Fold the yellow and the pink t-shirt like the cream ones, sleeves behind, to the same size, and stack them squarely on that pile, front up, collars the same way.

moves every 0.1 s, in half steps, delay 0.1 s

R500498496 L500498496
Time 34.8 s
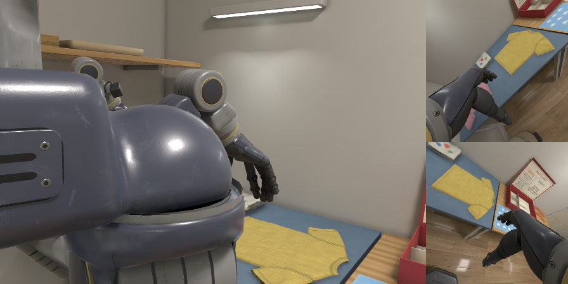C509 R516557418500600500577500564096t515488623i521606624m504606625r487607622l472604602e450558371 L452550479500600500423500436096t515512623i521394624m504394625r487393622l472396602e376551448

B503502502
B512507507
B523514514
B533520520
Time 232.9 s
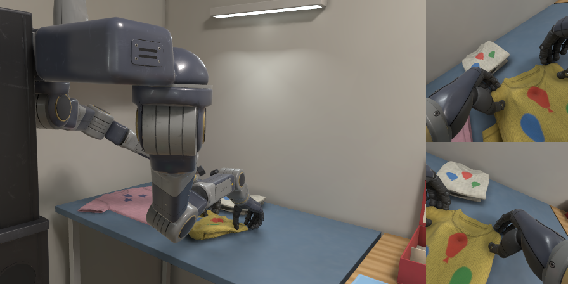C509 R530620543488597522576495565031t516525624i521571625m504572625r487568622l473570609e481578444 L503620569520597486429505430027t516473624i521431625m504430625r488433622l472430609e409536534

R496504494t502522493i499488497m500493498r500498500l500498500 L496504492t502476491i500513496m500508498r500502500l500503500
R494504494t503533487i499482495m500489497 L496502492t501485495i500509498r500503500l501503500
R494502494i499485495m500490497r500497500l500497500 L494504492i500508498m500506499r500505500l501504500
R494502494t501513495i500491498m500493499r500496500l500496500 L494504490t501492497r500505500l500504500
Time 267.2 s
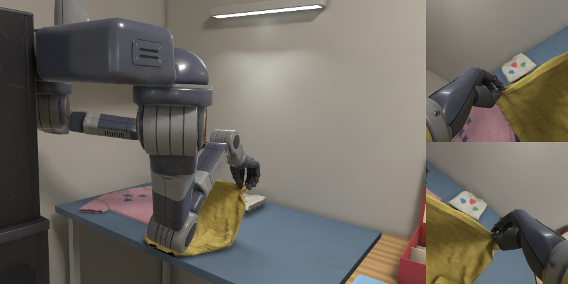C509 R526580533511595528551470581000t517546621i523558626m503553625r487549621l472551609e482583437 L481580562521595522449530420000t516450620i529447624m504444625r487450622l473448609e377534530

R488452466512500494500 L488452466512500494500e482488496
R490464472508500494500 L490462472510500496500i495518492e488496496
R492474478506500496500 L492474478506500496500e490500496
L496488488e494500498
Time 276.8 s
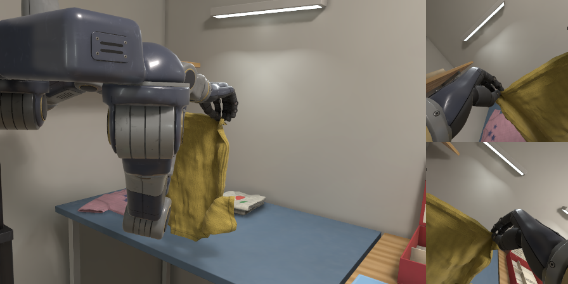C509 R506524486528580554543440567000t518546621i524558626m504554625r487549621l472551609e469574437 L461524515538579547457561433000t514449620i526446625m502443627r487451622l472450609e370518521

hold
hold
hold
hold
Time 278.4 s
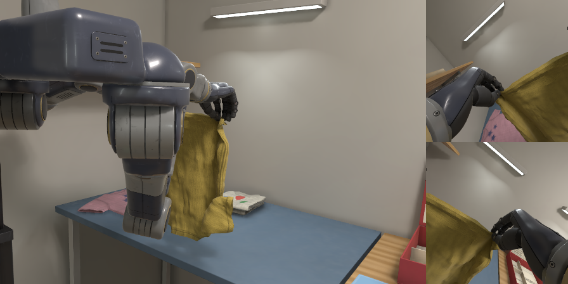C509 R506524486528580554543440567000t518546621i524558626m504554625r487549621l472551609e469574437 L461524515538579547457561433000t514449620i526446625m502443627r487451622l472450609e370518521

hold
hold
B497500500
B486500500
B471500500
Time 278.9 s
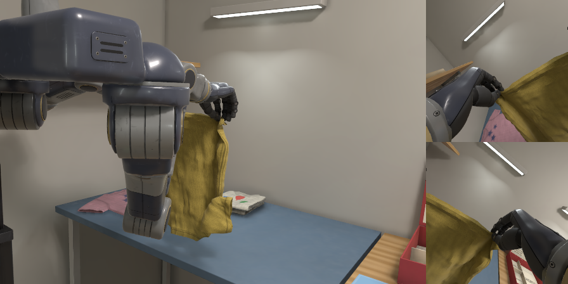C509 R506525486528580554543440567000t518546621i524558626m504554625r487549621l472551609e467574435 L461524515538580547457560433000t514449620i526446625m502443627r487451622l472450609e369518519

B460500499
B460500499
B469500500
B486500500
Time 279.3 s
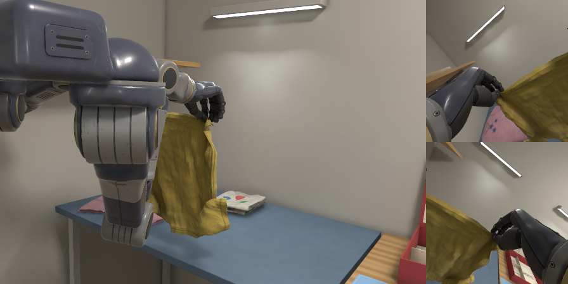C509 R494523471528579554543439567000t518546621i524558626m504554625r487549621l472551609e457574422 L449523500539579548457561434000t514449620i526446625m502443627r487451622l472450609e359518506

hold
hold
hold
hold
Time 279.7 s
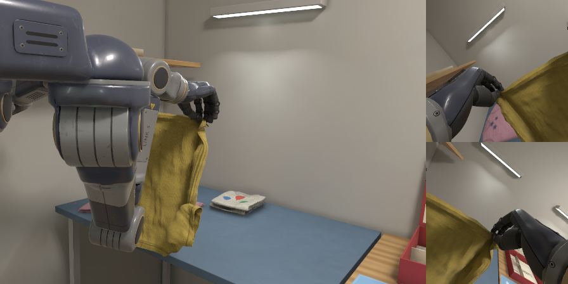C509 R496525472528580553543440567000t518546621i524558626m504554625r487549621l472551609e458574421 L450525502538580547457560433000t514449620i526446625m502443627r487451622l472450609e359518506

hold
hold
hold
hold
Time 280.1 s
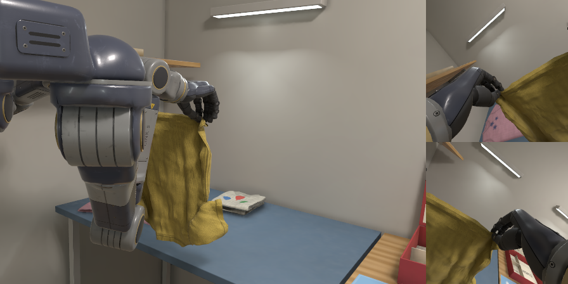C509 R494524471528579554543439567000t518546621i524558626m504554625r487549621l472551609e457574421 L449524500538579547457561433000t514449620i526446625m502443627r487451622l472450609e359518506

hold
hold
hold
hold
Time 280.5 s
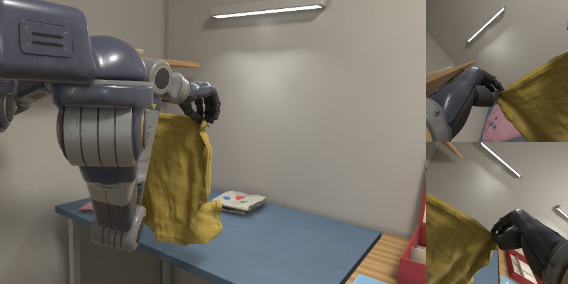C509 R495524471528580554543440567000t518546621i524558626m504554625r487549621l472551609e457574421 L449524500538579547457561433000t514449620i526446625m502443627r487451622l472450609e359518506

hold
hold
hold
hold
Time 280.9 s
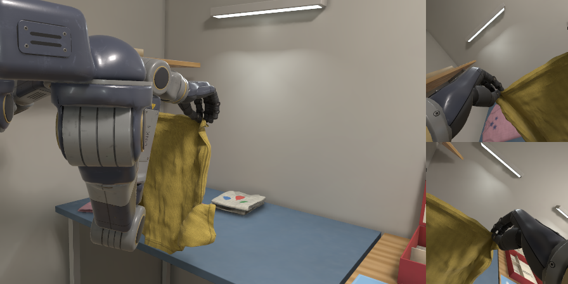C509 R495524471528580554543440567000t518546621i524558626m504554625r487549621l472551609e457574421 L449524500538579547457561433000t514449620i526446625m502443627r487451622l472450609e359518506

R502506496 L500506496500500502500
R502516496498500502500 L502516496498500502500
R506528496496500504500 L504528496496500502500
R508538498 L506538498496500504500
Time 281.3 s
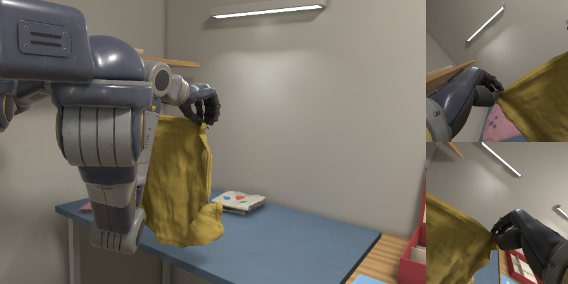C509 R495528471527581552544442568000t518546621i524558626m504554625r487549621l472551609e458577419 L450528500537581546456559432000t514449620i526446625m502443627r487451622l472450609e359520506

R508544500498500502500 L508544500496500504500e500516498
R508548504496500504500 L510546504
R512548512 L512546512498500502500
R518548520498500502500 L516548522
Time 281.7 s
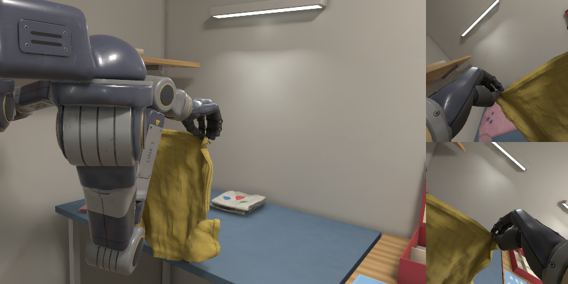C509 R497537472525583550545444569000t518546621i524558626m504554625r487549621l472551609e459584408 L452537501536582544455557431000t514449620i526446625m502443627r487451622l472450609e358525506

R524546530 L522546532498500502500e494522494
R528542538498500500500 L526542538e492518496
R530542540498500500500 L528542540498500500500e496522496
R528542538498500502500 L528542538498500500500e500522498
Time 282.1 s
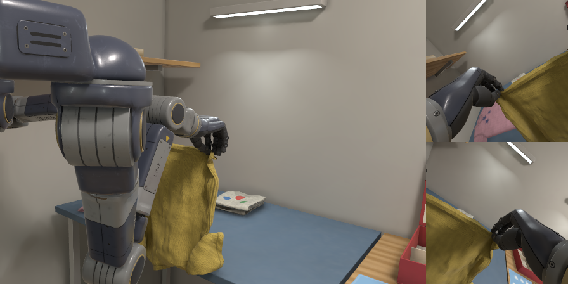C509 R502548480525584549545446571000t518546621i524558626m504554625r487549621l472551609e461587403 L457548509535584543454555430000t514449620i526446625m502443627r487451622l472450609e357530505

R526542536 L526540538498500502500
R526540536 L526540538
R526540536498500502500 L526540538498500500500
R528540538 L526540538e510514500
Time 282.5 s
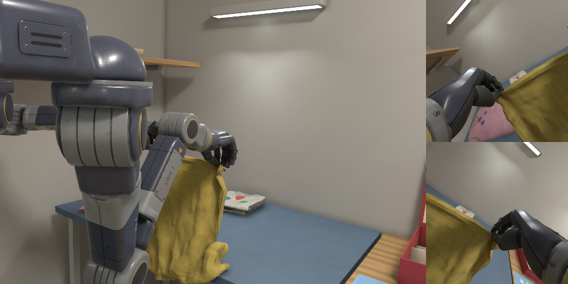C509 R508557489523585548546447571000t518546621i524558626m504554625r487549621l472551609e462588402 L463558519534585541454553429000t514449620i526446625m502443627r487451622l472450609e359535504

R528540538 L526538538498500502500
R526540538498500500500 L528538538
R528540538 L526540538498500500500
R528538538500500502500 L526540538498500500500
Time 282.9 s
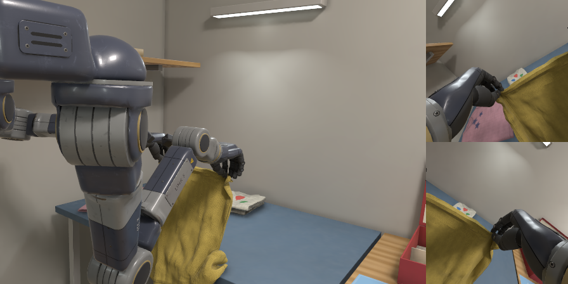C509 R514567499523586546546449573000t518546621i524558626m504554625r487549621l472551609e464587404 L469567528533586540453551428000t514449620i526446625m502443627r487451622l472450609e362538505

R526538538500500502500 L526538538e524508504
R526540538498500500500 L526538538498500502500e526508504
R528540536498500500500 L526540538e528514502
R528538536 L528540538e530516500
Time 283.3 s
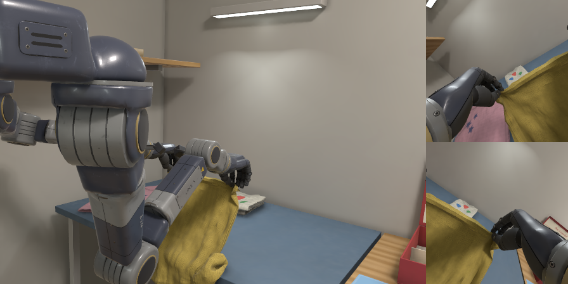C509 R520576508521587545547451573000t518546621i524558626m504554625r487549621l472551609e466585408 L475576537532587538452549427000t514449620i526446625m502443627r487451622l472450609e367541505

R526540538500502502500 L526538538500500500500e530514500
R526538538 L524536536498500500500
R526536534498500500500 L524536534
R524532530 L522532534500498502500
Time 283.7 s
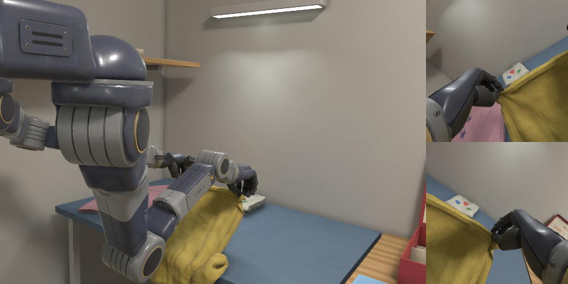C509 R526585517521588544548452573000t518546621i524558626m504554625r487549621l472551609e468582413 L481585546531588537452548426000t514449620i526446625m502443627r487451622l472450609e374544505

R520528526500500500500 L520528528
R516524522 L518522522500500500500
R512516516500500500500 L512516516
R508510510 L506510510500500500500e514496502
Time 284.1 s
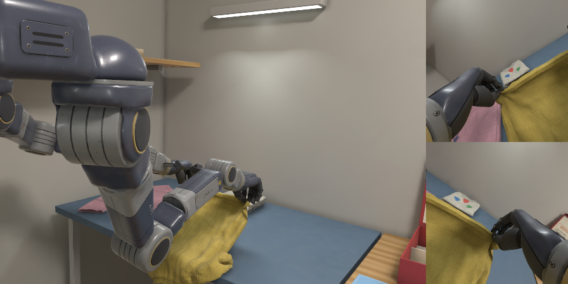C509 R530592523520588543548453574000t518546621i524558626m504554625r487549621l472551609e471579416 L485592553531588536452547426000t514449620i526446625m502443627r487451622l472450609e379546505

Le508496502
R502500498 L500498500
L500498498
hold
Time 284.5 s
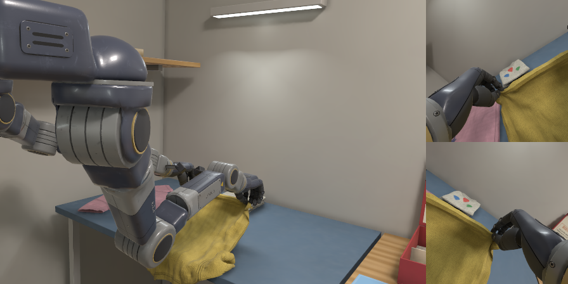C509 R531593525521588543548453574000t518546621i524558626m504554625r487549621l472551609e471578417 L486593554530588536452547426000t514449620i526446625m502443627r487451622l472450609e380546505

hold
hold
hold
hold
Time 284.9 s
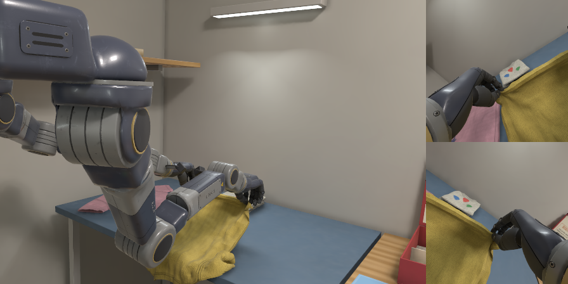C509 R531593525521588543548453574000t518546621i524558626m504554625r487549621l472551609e471578417 L486593554531588536452547426000t514449620i526446625m502443627r487451622l472450609e380546505

hold
hold
hold
hold
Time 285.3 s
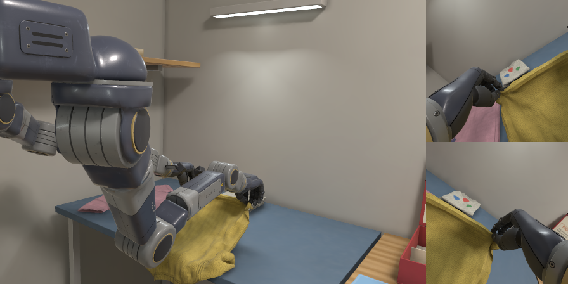C509 R531593525521588543548453574000t518546621i524558626m504554625r487549621l472551609e471578417 L486593554531588536452547426000t514449620i526446625m502443627r487451622l472450609e380546505

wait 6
R498498496
L498498496 B501500500
R496498494 L496498494 B502500500
R496498492 L494498494 B503500500
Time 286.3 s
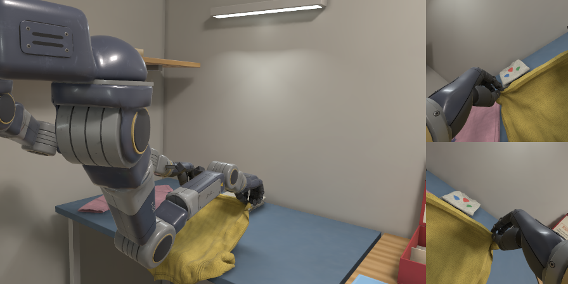C509 R531593525521588543548453574000t518546621i524558626m504554625r487549621l472551609e471579417 L486593554531588536452547426000t514449620i526446625m502443627r487451622l472450609e380546505

R494500492 L494500492 B504499500
R492500492 L494500490 B505499500
R492498490 L492498488 B506500500
R492498488 L490498488 B507500500
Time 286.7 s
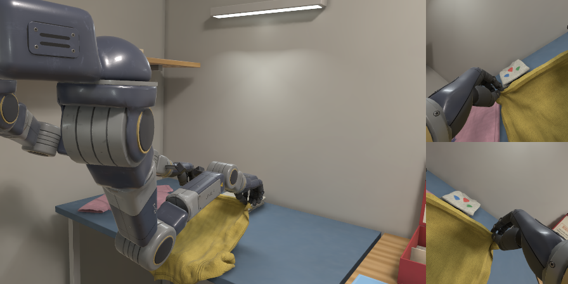C509 R531593525521588543548453574000t518546621i524558626m504554625r487549621l472551609e472580417 L486593554531588536452547426000t514449620i526446625m502443627r487451622l472450609e379547507

R490500486 L488498488 B507499500
R488498486 L488498486 B508499500
R488498484 L488498484 B509499500
R488498482 L486498484e488496500 B510499500
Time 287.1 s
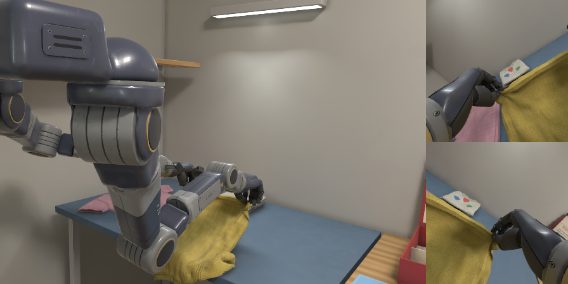C509 R531593525521588543548453574000t518546621i524558626m504554625r487549621l472551609e473582417 L485593554531588536452547426000t514449620i526446625m502443627r487451622l472450609e379548508

R486500482 L486498484 B510499499
R484498482 L484498482 B511499499
R484498480 L482498480 B512499500
R482498480 L482498480 B513499500
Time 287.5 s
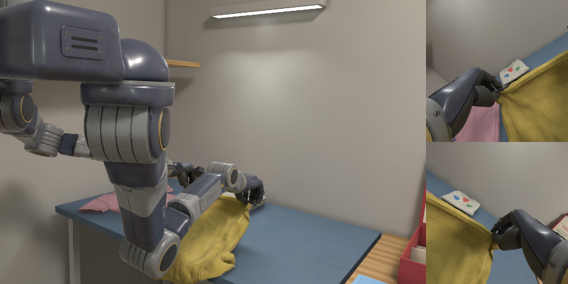C509 R531593524521588543548453574000t518546621i524558626m504554625r487549621l472551609e474584417 L485593554531588536452547426000t514449620i526446625m502443627r487451622l472450609e379548512

R482500480 L482500480 B513499500
R482500478e486508486 L482500478 B514498500
R480500476 L478498478 B514498500
R480498476 L480498476e480500496 B515499500
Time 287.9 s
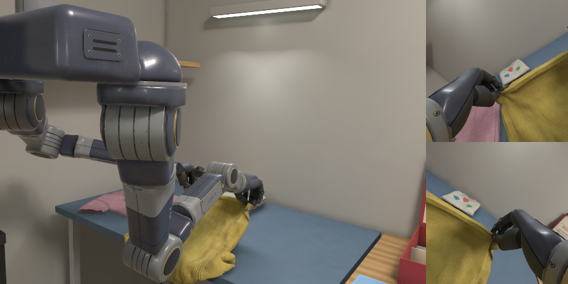C509 R531593525521588543548453574000t518546621i524558626m504554625r487549621l472551609e476587417 L485593554531588536452547426000t514449620i526446625m502443627r487451622l472450609e378550514

R480498476 L480498474e482500496 B515499499
R478498476 L476498476e480502494 B515498499
R478500476 L478500476 B516498500
R478500474 L478498474 B516499500
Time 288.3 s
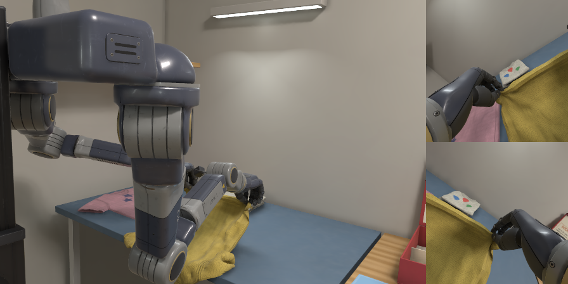C509 R531593524521588543548453574000t518546621i524558626m504554625r487549621l472551609e479589416 L485593554531588536452547426000t514449620i526446625m502443627r487451622l472450609e378550518

R478498474 L478498474 B516499500
R476498474 L476498474 B516498500
R476498474 L476498474 B517498500
R478500474 L478500474e480500492 B517499499
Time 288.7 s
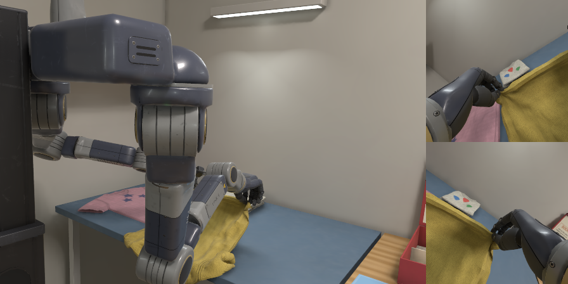C509 R531593524521588543548453574000t518546621i524558626m504554625r487549621l472551609e483591415 L485593554531588536452547426000t514449620i526446625m502443627r487451622l472450609e378552520

R476500474 L478500474 B517499499
R476500474 L476498476 B517498500
R476498474 L476498474 B517498500
R478498474 L476498472 B516498500
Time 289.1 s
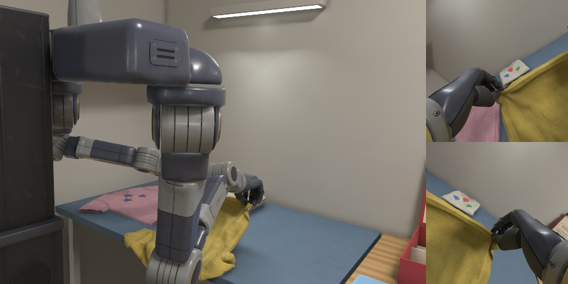C509 R531593525521588543548453574000t518546621i524558626m504554625r487549621l472551609e488593414 L486593554531588536452547426000t514449620i526446625m502443627r487451622l472450609e378553523

R478500474 L476498474 B516499500
R478498474 L476498476e482498490 B516499500
R476498476 L478500476e484496492 B516498499
R478500476 L480500476 B516498500
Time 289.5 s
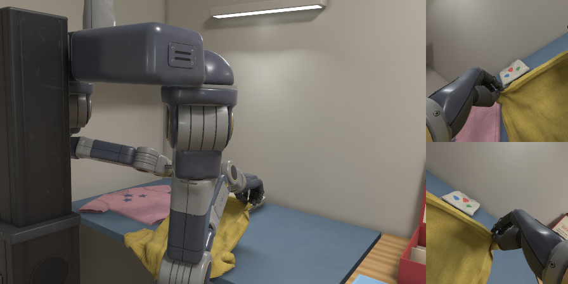C509 R531593524521588543548453574000t518546621i524558626m504554625r487549621l472551609e493594413 L485593554531588536452547426000t514449620i526446625m502443627r487451622l472450609e379553526

R480500476 L480498476 B515499500
R480498476 L480498476 B514499500
R480498478 L478498476 B514498499
R480500478 L480498478 B514498500
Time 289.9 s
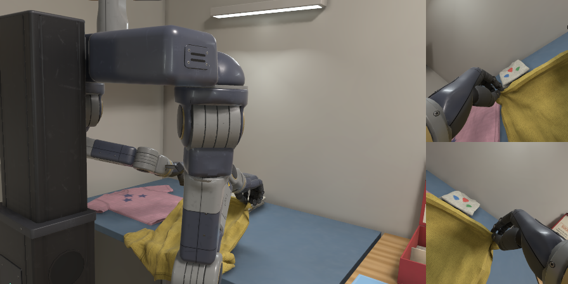C509 R531593524521588543548453574000t518546621i524558626m504554625r487549621l472551609e499594412 L485593554531588536452547426000t514449620i526446625m502443627r487451622l472450609e379553527

R484500478 L482500480 B513499500
R484500480 L484500480e486494492 B513499500
R482498482500498500500 L482498480500498500500 B512499500
R484498482 L484498482 B511499500
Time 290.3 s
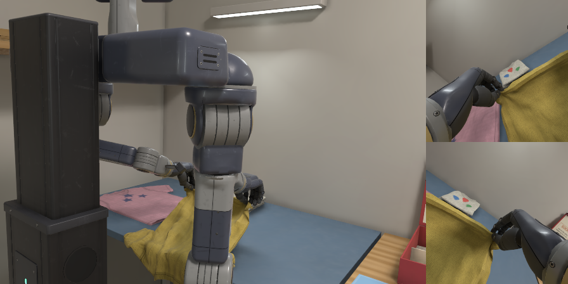C509 R531593525521588543548453574000t518546621i524558626m504554625r487549621l472551609e505594412 L486593554531588536452547426000t514449620i526446625m502443627r487451622l472450609e379553529

R486500482 L484498482 B511499499
R486498482 L486498482 B510499499
R488500484 L488500486 B509499500
R488498486 L488500486 B508499500
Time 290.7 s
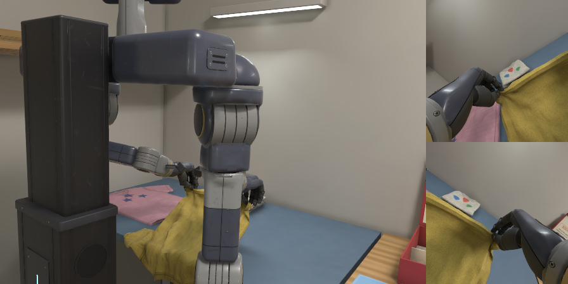C509 R531593524520588543548453574000t518546621i524558626m504554625r487549621l472551609e509594411 L486593554531588536452547426000t514449620i526446625m502443627r487451622l472450609e380553530

R488498486 L488498486 B508499500
R490500488 L490498488 B507500500
R494500490 L492498490 B506500500
R494498492 L494500492 B505500500
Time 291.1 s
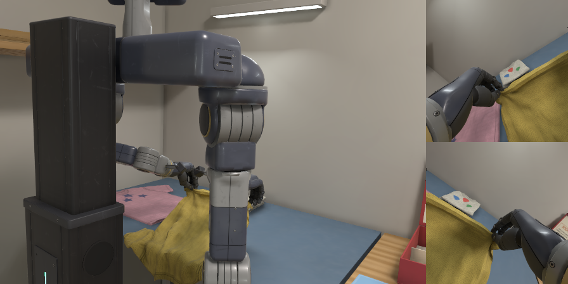C509 R531593525521588543548453574000t518546621i524558626m504554625r487549621l472551609e512594412 L486593554531588536452547426000t514449620i526446625m502443627r487451622l472450609e380552530

R494498492 L494500492 B504499500
R494500492 L496498492 B503499500
L498498494 B502500500
R500498496 L498498496
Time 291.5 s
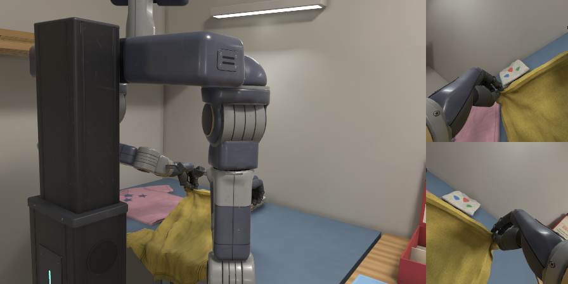C509 R531593525520588543548453574000t518546621i524558626m504554625r487549621l472551609e514594412 L486593554530588536452547426000t514449620i526446625m502443627r487451622l472450609e380552530

hold
hold
hold
hold
hold
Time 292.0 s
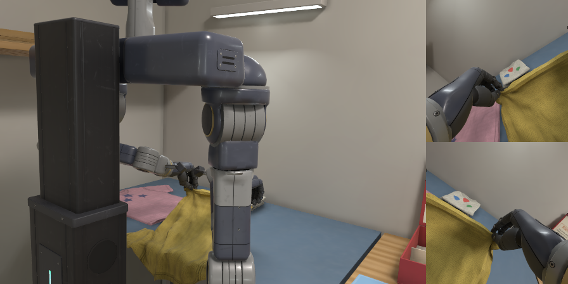C509 R531593525520588543548453574000t518546621i524558626m504554625r487549621l472551609e514594412 L486593554530588536452547426000t514449620i526446625m502443627r487451622l472450609e380552530

R500500498
R502504502 L504504502
R508508508498500502500 L508508508498500500500
R514516514 L512514516496500502500
R516522520498500504500 L516520522496500504500
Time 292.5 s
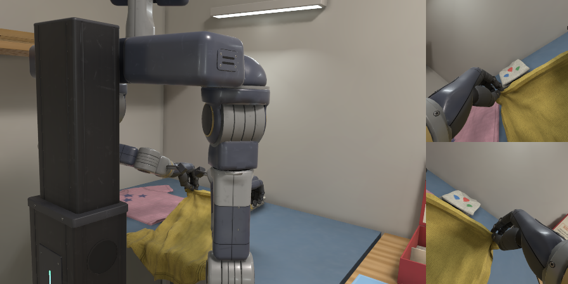C509 R532594526520589542548454575000t518546621i524558626m504554625r487549621l472551609e513594414 L487594555530589535452546425000t514449620i526446625m502443627r487451622l472450609e381553532

R518524522496500504500 L518524524496500504500
R520524524494500504500 L518526524496500502500
R518526524494500504500 L518526524496500502500
R518528524494500504500 L518526524494500504500
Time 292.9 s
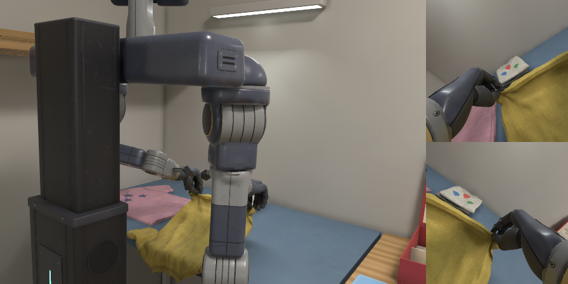C509 R536600532517591538549459576000t518546621i524558626m504554625r487549621l472551609e510594420 L491600561528591532451542424000t514449620i526446625m502443627r487451622l472450609e386554535

R520528524494500504500 L518526526494500504500e526496524
R520526526494500504500 L520526526494500504500
R518526524494500504500 L520528526494500506500
R518528524494500504500 L518526524494500506500
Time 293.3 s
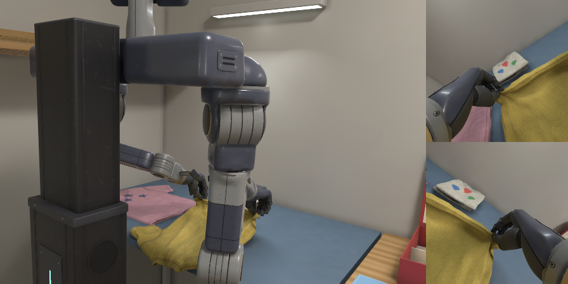C509 R540607538514593533551464579000t518546621i524558626m504554625r487549621l472551609e509594427 L495607567525593527449536422000t514449620i526446625m502443627r487451622l472450609e392554540

R520528524494502504500 L516526524492500504500
R518526524492500506500 L516526524492500504500
R518526522492500506500 L516526524492500506500
R516524520492500504500 L516524522492500506500e530488522
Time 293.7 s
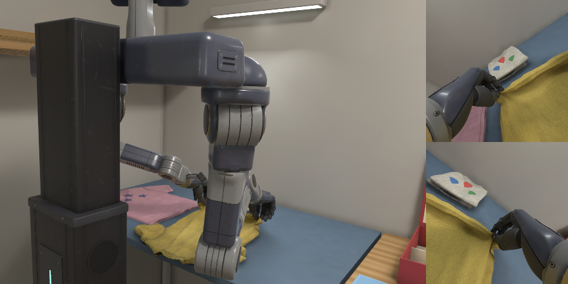C509 R544614544510596527552472580000t518546621i524558626m504554625r487549621l472551609e508593435 L499614574520596520448528419000t514449620i526446625m502443627r487451622l472450609e398553544

R512518516494500504500 L512518516e524490516
R508512510 L508510510498500502500e516496510
R504504502498500500500 L504504502498500502500
hold
